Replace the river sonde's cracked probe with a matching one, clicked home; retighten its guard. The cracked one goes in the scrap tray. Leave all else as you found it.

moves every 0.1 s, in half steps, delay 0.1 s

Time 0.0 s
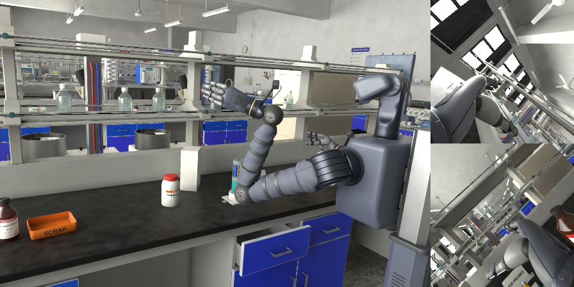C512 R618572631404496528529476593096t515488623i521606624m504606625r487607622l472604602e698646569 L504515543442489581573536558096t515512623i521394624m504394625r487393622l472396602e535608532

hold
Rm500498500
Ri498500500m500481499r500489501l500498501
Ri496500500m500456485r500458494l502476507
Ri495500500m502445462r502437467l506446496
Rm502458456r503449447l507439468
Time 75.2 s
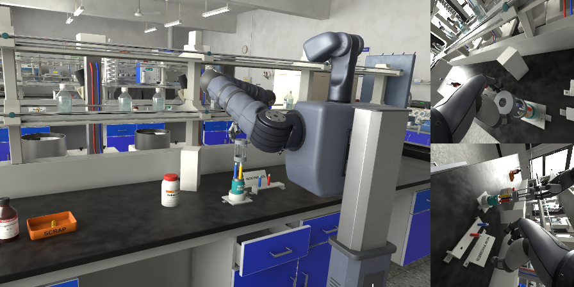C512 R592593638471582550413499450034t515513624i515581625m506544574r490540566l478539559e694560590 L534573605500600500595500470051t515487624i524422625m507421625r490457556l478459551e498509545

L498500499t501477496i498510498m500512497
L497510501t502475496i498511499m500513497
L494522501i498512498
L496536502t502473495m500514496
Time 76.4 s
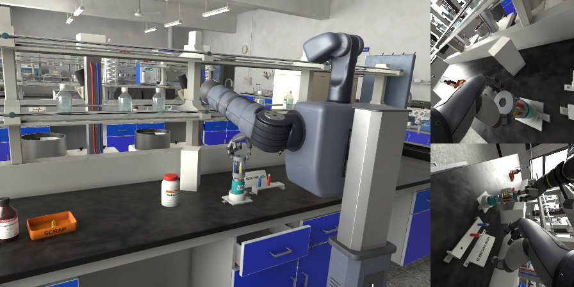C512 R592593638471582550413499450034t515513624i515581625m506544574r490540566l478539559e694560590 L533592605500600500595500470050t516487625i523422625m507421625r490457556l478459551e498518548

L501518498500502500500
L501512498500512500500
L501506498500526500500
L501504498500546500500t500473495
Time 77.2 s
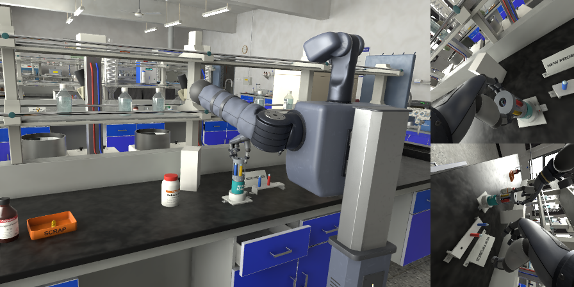C512 R592593638471582550413499450034t515513624i515581625m506544574r490540566l478539559e694560590 L533595605500600500561500421050t516487624i523422625m507421625r490457556l478459551e489518541

L499506497500610500500e442510431
L499506497500596500500e459500445
L498506499500580500500t499473495i499513498e479488463
L498506499498572499500
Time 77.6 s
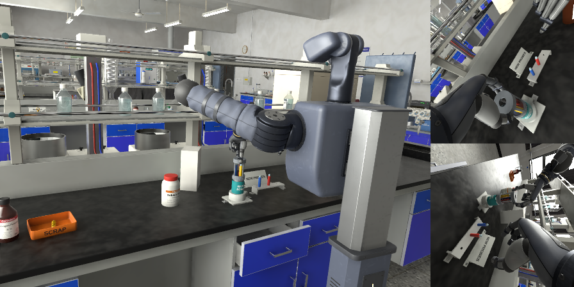C512 R592593638471582550413499450034t515513624i515581625m506544574r490540566l478539559e694560590 L534595605499600500492500400050t516487624i523422625m507421625r490457556l478459551e478519528

L498504499499564497500
L497504501501552498500
L497504501501532498500
L499504502500514500500t500472494m499514497e499504502
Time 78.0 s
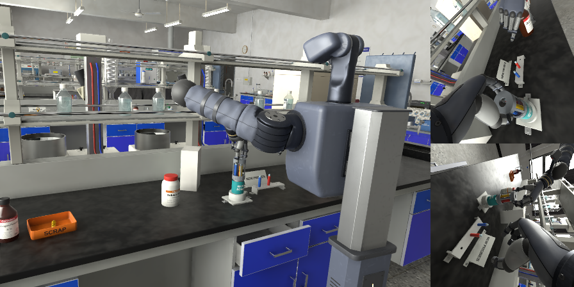C512 R592593637471582550413499450034t515513624i515581625m506544574r490540566l478539559e694560590 L534595604500600500452500412050t515487625i524422625m507421625r490457556l478459551e475519525

hold
hold
L500502507t500476495i499511498m500512497
L501500513t500490499i500504500m500505499
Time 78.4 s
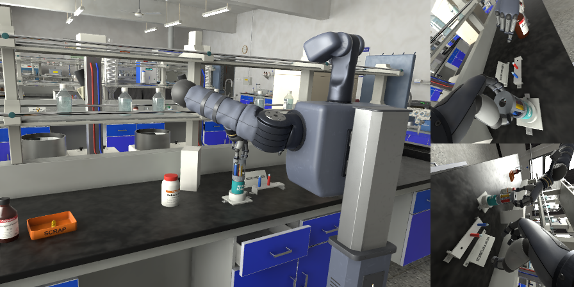C512 R592593637471582550413499450034t515513624i515581625m506544574r490540566l478539559e694560590 L534595604500600500449500414050t515487624i524422625m506421625r490457556l478459551e475519525

L498498518t500499500i500499500m500499500
L495498523t499500500i500497500m500497500
L489498531t499500500i500495500m500495500
L488498540t498498500i500495500m500495500
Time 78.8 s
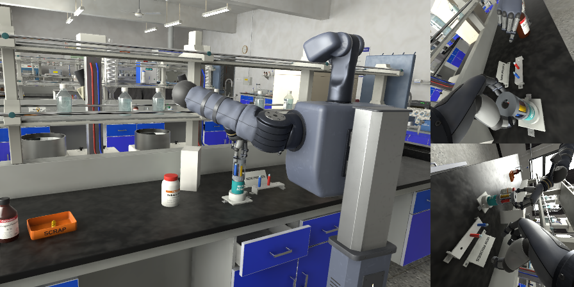C512 R592593637471582550413499450034t515513624i515581625m506544574r490540566l478539559e694560590 L533595607500600500449500414060t517496624i524422625m506420625r490457556l478459551e476520526

L496496550
L513496556t499491500
L537498550t502489500e532500542
L556498531t506489500e534490539
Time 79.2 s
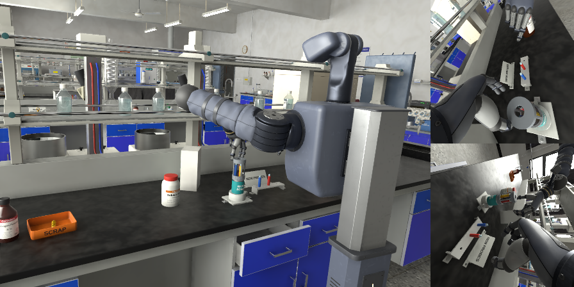C512 R592593638471582550413499450034t515513624i515581625m506544574r490540566l478539559e694560590 L533595617500600500449500414066t509498623i524418625m506417625r490457556l478459551e479523531

L563498503t510490501e529480526
R504498498 L557500475t513495501e518476512
R500496496 L536500452t513501501e501474491
L510500440t508506501e487476475
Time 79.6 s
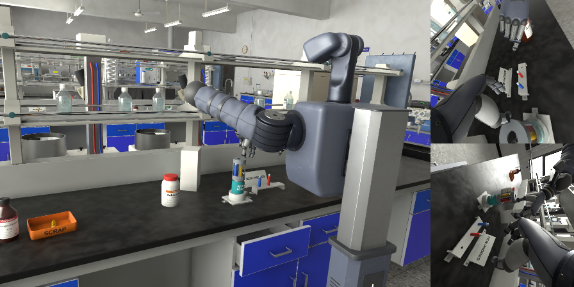C512 R593593638471582550413499450034t515513624i515581625m506544574r490540566l478539559e694560590 L545595617500600500448500414050t515482624i524418625m506417625r490457556l478459551e485520537

L481500445t504508501e475484462
L461502458t500509501e468498458
L447502482t496509500e471510464
L442502505t494508500e478518476
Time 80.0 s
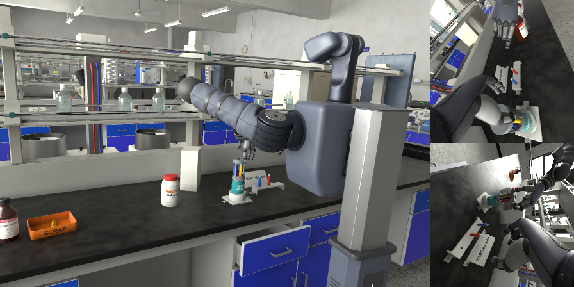C512 R592593638471582550413499450034t515513624i515581625m506544574r490540566l478539559e694560590 L540595606500600500449500414057t526489625i524418625m506417625r490457556l478459551e480516530

L449502531t492505500e491520496
L466500552t488499500
L496500562t490494500
L524500559t491489500
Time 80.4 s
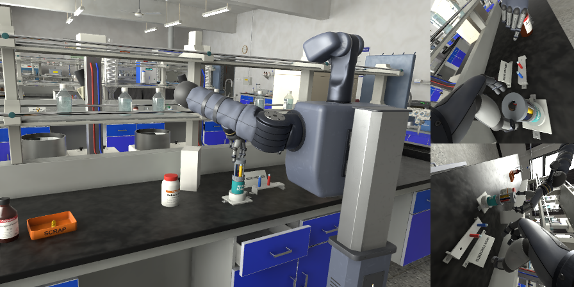C512 R592593637471582550413499450034t515513624i515581625m506544574r490540566l478539559e694560590 L531595613500600500449500414071t516503624i524418625m506417625r490457556l478459551e478520529

R505502503 L550498540t498488500
L564498515t504488500
L562498485t509490501e524474518
L549500458t513496501e513466501
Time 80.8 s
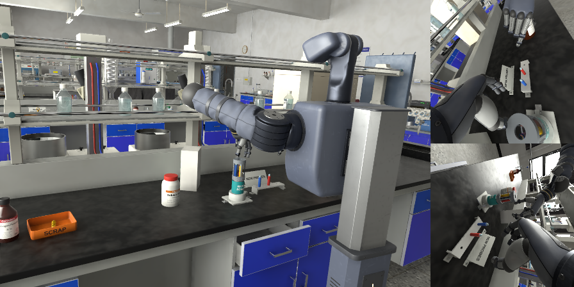C512 R592593638471582549413499450034t515513624i515581625m506544574r490540566l478539559e694560590 L541595620500600500448500414055t504487623i524418625m506417625r490457556l478459551e483521537

L520500444t513503502e494470480
R498498496 L491502440t510509501e480480465
L465504451t506513501e470494459
L447504471t500515501e467506459
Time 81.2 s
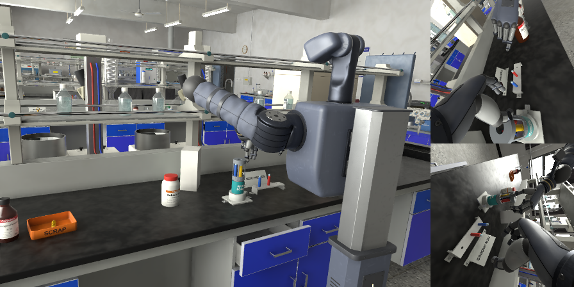C512 R593593638471582550413499450034t515513624i515581625m506544574r490540566l478539559e694560590 L544595609500600500449500414050t522482624i524418625m506417625r490457556l478459551e483515534

L439502499t495513500e472516470
L444502523t493509500e483522486
L462502547t492503500e497522508
L485500560t491497500e514520530
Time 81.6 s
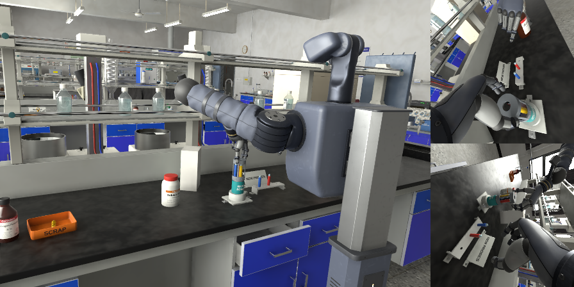C512 R592593637471582550413499450034t515513624i515581625m506544574r490540566l478539559e694560590 L533596609500600500449500414069t524501624i524418625m506417625r490457556l478459551e478518528

L517498559t490492500
R505504503 L545498548t495488500
L563498524t501489501
L566498498t508490501
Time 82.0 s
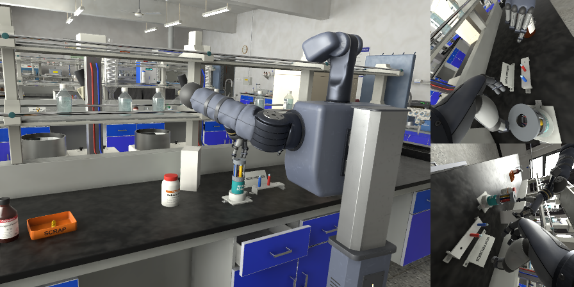C512 R592593638471582550413499450034t515513624i515581625m506544574r490540566l478539559e694560590 L536596619500600500449500414064t504496623i524418625m506417625r490457556l478459551e482521535

L552500467t513494501e517470506
L530502446t515501501e503466488
R496496495 L500502438t512507501e485472469
L474502445t507511501
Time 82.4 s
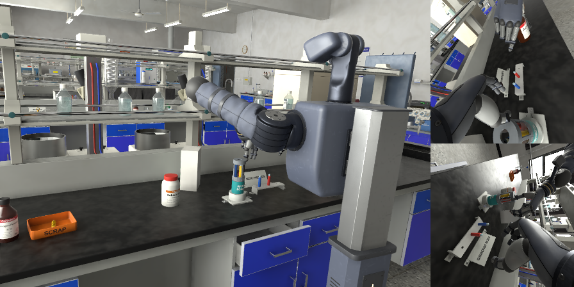C512 R593593638471582550413499450034t515513624i515581625m506544574r490540566l478539559e695560590 L546596613500600500448500414048t516481623i524418625m506417625r490457556l478459551e486516537

L452502464t502513501
L441502488t497513500
L442504515t494510500
L453502539t493505500
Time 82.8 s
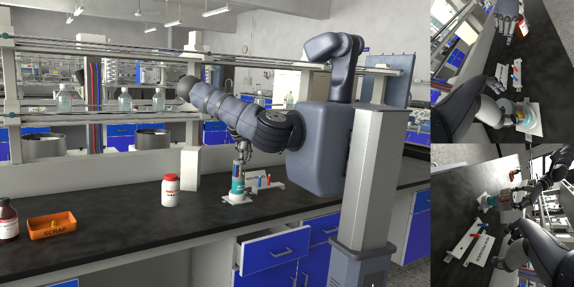C512 R592593637471582550413499450034t515513624i515581625m506544574r490540566l478539559e694560590 L536596606500600500449500414064t526496624i524418625m506417625r490457556l478459551e479515529

L477500557t492499500
L505500563t490494500e524514540
R504502505 L536500554t491489500e534502546
R507502504 L558498535t498488500e536492540
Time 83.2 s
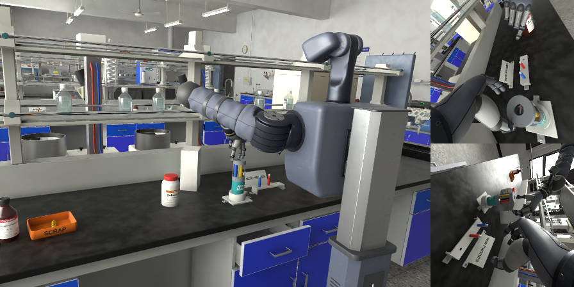C512 R591593637471582550413499450034t515513624i515581625m506544574r490540566l478539559e694560590 L532596617500600500449499414069t511501624i524418625m506417625r490457556l478459551e480520532

L566496505t505489501e532480528
L559496476t510492501i500499500r500500501e523470512
L545494453t517493502e509466494
L530494439t524495504e490478479
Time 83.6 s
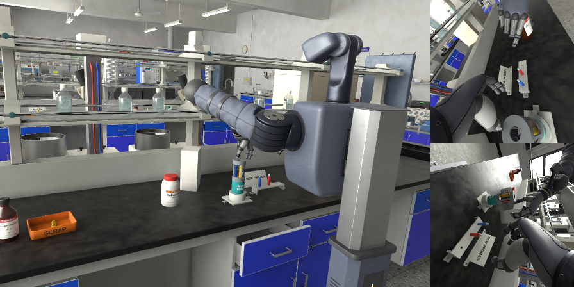C512 R592593638471582549413499450034t515513624i515581625m506544574r490540566l478539559e694560590 L541597618499600500448500415057t490489620i524417625m506417625r490457556l478458551e486518537

L512492434t530501505e472496465
L491498437t534512506
R503494488 L480496446t539522507
L476496456t540532508
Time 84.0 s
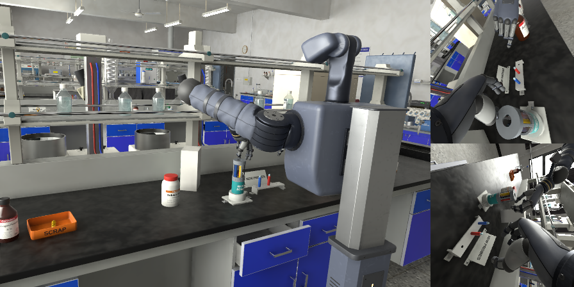C512 R592594640471582549413499451034t515513624i515581625m506544574r490540566l478539559e694560590 L539596612500600502446501416028t493460615i524417625m506416625r490457557l478459551e480517531

L478500453t537541507
R503488481 L481504445t532549506
R501488479 L489504443t527558504
Lt525565503
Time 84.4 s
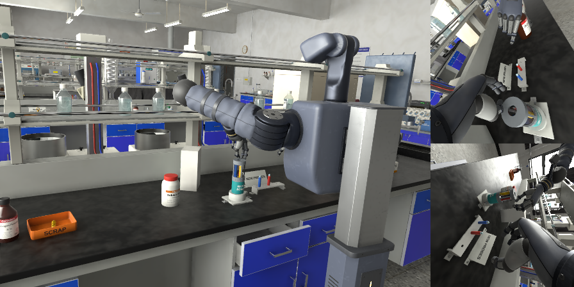C512 R592595641471582549413498451034t515513624i515581625m506544574r490540566l478539559e695560589 L534596612501600502447502415020t509452616i524417625m506416625r490457557l478459551e477518527

L501506439t523566501
Lt521566500
hold
Lt521560498
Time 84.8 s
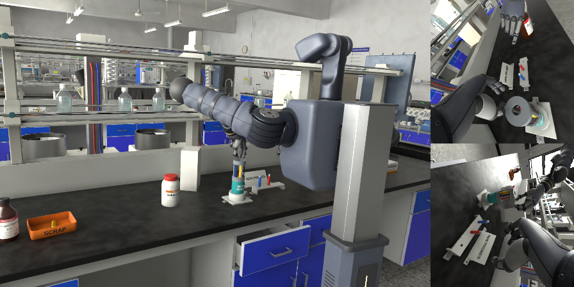C512 R591595642471583548413498450034t515513624i515581625m506544574r490540566l478539559e698558588 L532595613500600502449502414031t509463621i524417625m506416625r490457557l478459551e475516523

R510486470 L519516441t525540494
Lt497491501r500501502l500501503
R509502508 L511502505499500502500t487478505l500501504
Lt487477505m501507500l500501504
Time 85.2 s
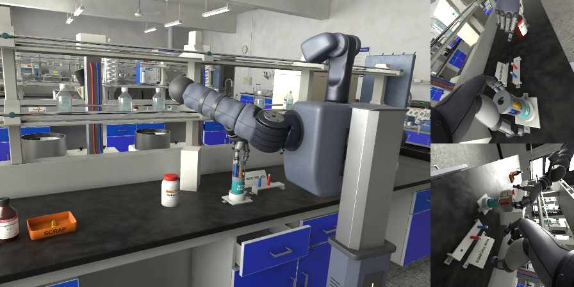C512 R594591633470581551413499450034t515513624i515581625m506544574r490540566l478539559e698558588 L535594600499600502449501414083t526510621i524415625m506409625r490458558l478459553e475516521

Lt493486502r500500502l500500502
R480518527 L479522529l501501501
Lt499497500r500500502
R509490487 Lt499501500i500505500m500505500r500502506l501501504
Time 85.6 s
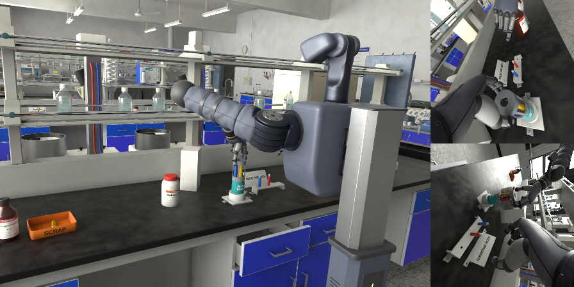C512 R591594640471582549413499450034t515513624i515581625m506544574r490540566l478539559e694560590 L532598606500600499449499414061t516493625i524416625m506417625r490458560l478460556e476519525

L508490488502502501500
L500498500500510500500i500505500m500505500
L496506507500522500500t500495500i500501500m500503499
R493502503 L496504502500538500500t501480498i499507499m500509497r500500498l500500498
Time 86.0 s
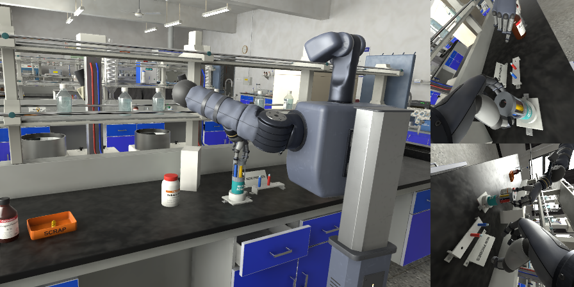C512 R593593638471582550413499450034t515513624i515581625m506544574r490540566l478539559e694560590 L534596605500600500444500417057t515494625i524421625m506421626r490460566l479461560e476520525

L500498496500556500500t502462492i498516497m499516495r500500497l501500497e483582501
L500496496500568500500t503453486i498523495m499521493e489606510
L499498497500580500500t504456487r500500497l501499497
L501498498500592500500i499525494m500523493r500500497
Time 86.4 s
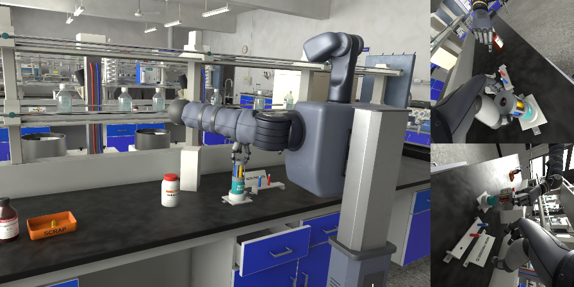C512 R592593638471582550413499450034t515513624i515581625m506544574r490540566l478539559e694560590 L533597605500600500415500448050t515487624i523421625m505423624r490460563l479461557e473535526

L501498498500598500500t503462490i499522496m500520495l500500498
R501500498 L501498498500598500500t502470493i499518497m500516496r500500497l500500498
L499498497502598501500t501478496i498513498m501512497l500500498e561504571
L499498497502598501500t498485498i499510499m501508498r500499497l500499498
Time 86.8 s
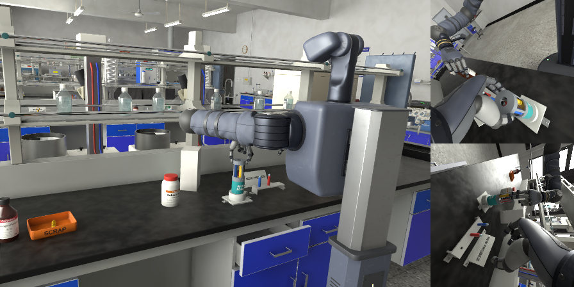C512 R592593638471582550413499450034t515513624i515581625m506544574r490540566l478539559e694560590 L534597605500600500401500516050t518488625i524422625m505424625r490460560l479460554e481544538

L498498496499598502500t494490499i500508499m501506499l500499498e575488565
L496498495499598502500t490492499i500507499m501505499r500499498
L495500497499600502500t489490499i500509499m502506499r500499499l500499499
L495502497499598502500t494482497i499513498m501510497r500498499e569488545
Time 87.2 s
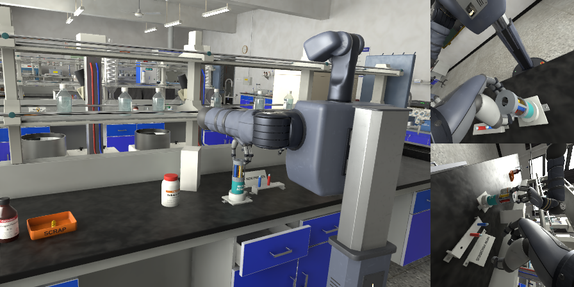C512 R592593638471582550413499450034t515513624i515581625m506544574r490540566l478539559e694559590 L534597605500600500436500576052t517489625i524421625m505423625r490459557l478459552e496543551

L496502500499586502500t498472495i499518497m501515496
L494500501500568500500t501468493i499519496m500517495e539482521
L493500500502550501500t498468493i499520496r499499500
L488500500501534503500t498473494i500517497m501512496e514478504
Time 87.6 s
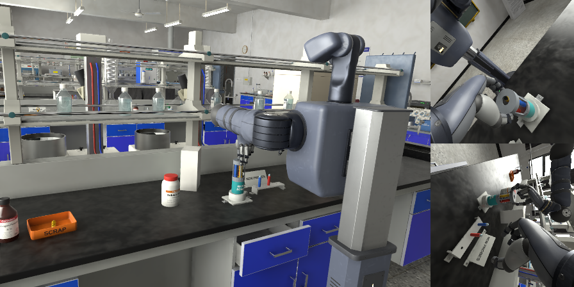C512 R593593638470582550413499450034t515513624i515581625m506544574r490540566l478539559e694560590 L535597604501600499487501599048t517486624i523420625m505426625r490457556l478458551e508540558

L486500500501520503500t494477496i500515498m502510497e506486502
Lt492481497i501514499m502507498r500500499e500492500
Lt491484497i501512498m502506498
Lt491488498i501511499m502505499
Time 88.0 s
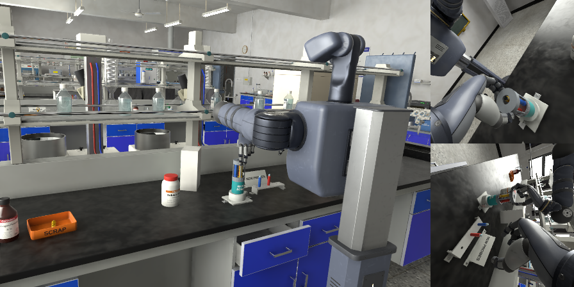C512 R593593638470582550413499450034t515513624i515581625m506544574r490540566l478539559e694560590 L535597604500600499497501600048t517486624i523420626m504426625r490457556l478458551e511538559

Lt493490499i500509499m502504499
L486500500t500496500i500504500m501502500
L484500502502500501500t507502501i500499500m499500500
L484500502502498501500t507503500i500498500m500499500
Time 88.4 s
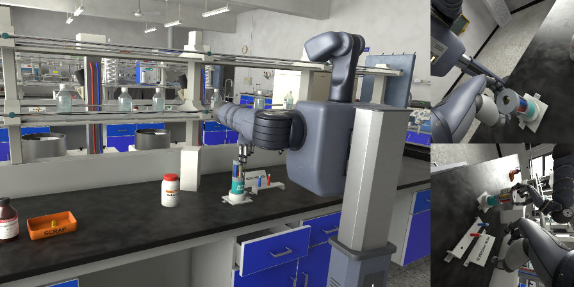C512 R593593638470582550413499450034t515513624i515581625m506544574r490540566l478539559e694560590 L535597604500600499498501600048t511486624i524420626m504425626r490457556l478458551e511538559

L487502501502496501500t506504500i500497500m500498499
L493502500502488501500t503504500i500496500m501498499
L497502501500476500500t500505500i500494500m501492499r500501504l501502502
R503500499 L499500502500458500500t499503500i500497500m502491500l501503503
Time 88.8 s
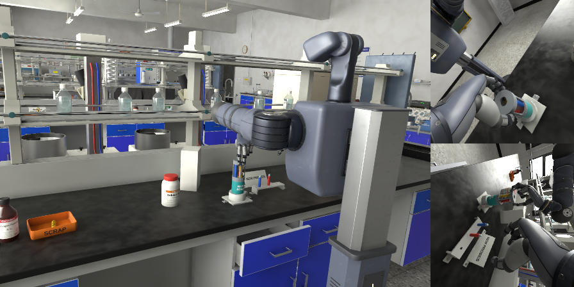C512 R592593638471582550413499450034t515513624i515581625m506544574r490540566l478539559e694560590 L533597604500600500491500600058t517491624i524415626m504420625r490457556l478458551e510538558

L502500501500438500500m503492500r500503504l500502505
Re503500499 L500500500500422500500t499500500i500501500m502498500r500501505e453504474
L498500499500414500500m501501500r500501505l501500503
L498498499500410500500r500500504l501500502
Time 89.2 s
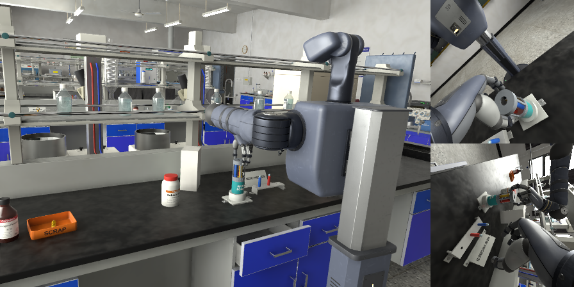C512 R592593638471582550413499450034t515513624i515581625m506544574r490540566l478539559e694560590 L534597605499600500446500584065t516493624i524413626m506412625r490460562l478461556e504540555

Re500500500 L498498499501410498500t499497500i500501500m500502500r500500503l501500503e425498447
L499498497501424498500t499495500i500510500m500505500
R498500499 L499498497501442498500m500505500
L501498498501468498500t500495500i500504500m500505500
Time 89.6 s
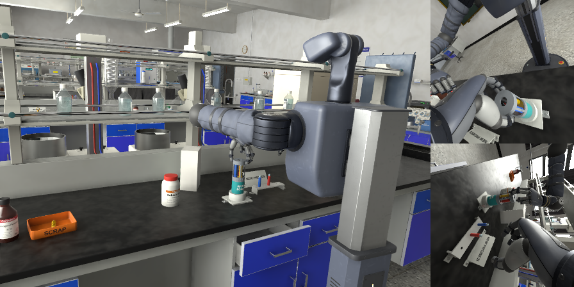C512 R592593638471582550413499450034t515513624i515581625m506544574r490540566l478539559e694560590 L533597604500600499408500539057t515490624i524419626m506416625r490460566l479461559e489540546

L500500500502492501500t500501500i500499500m500505500
L501500503502506501500t501497500i499503500m500502500
L502500501500512500500t502479497i499513498m500509498r500500498l500500498
L500500500500526500500t503461491i498521496m499517495r500500497
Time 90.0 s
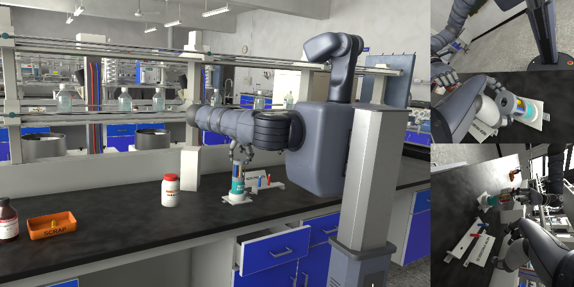C512 R592593638471582550413499450034t515513624i515581625m506544574r490540566l478539559e694560590 L534597605500600500406500533054t515489624i524420626m506420625r490460566l479461559e486540543

R500498500 L498500499500540500500t504454485i498524494m499521493l501500497e530500527
L500500500500548500500t502456486m500519494r500500497l501499497
L499500497500554500500t498458487i498526494m501520494r500500497
L498500496500558500500t492463489i499523495m502517495l500500498e545498534
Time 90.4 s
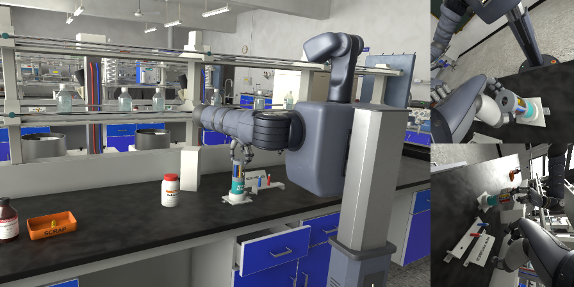C512 R592593638471582550413499450034t515513624i515581625m506544574r490540566l478539559e694560590 L534597605500600500419500558048t525485624i523420625m504423625r490460562l479461556e492540548

L496500495499560502500t486469493i500519497m502512497r500500497l500500498
L494500494499558502500t480477495i501515498m503507498l500500498
L497500498500554500500t481485498i501512499m503505499r500499497l500499498
L501500503500544500500t483491499i500508499m503505499r500499497l500499498
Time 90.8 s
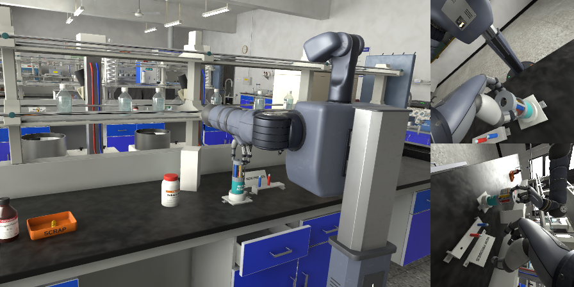C512 R592593637471582550413499450034t515513624i515581625m506544574r490540566l478539559e694559590 L533597604500600500447500585048t526484624i524422626m505421625r490460559l479460553e501540554

L508500505500532500500t486494499i500504499m502505499
R505502503 L508500505499520502500t491494499m501504499r500499499l500499499
Lt490489498i499507499m501507498r499498500
Lt496480497i498512499m500511498l500500501
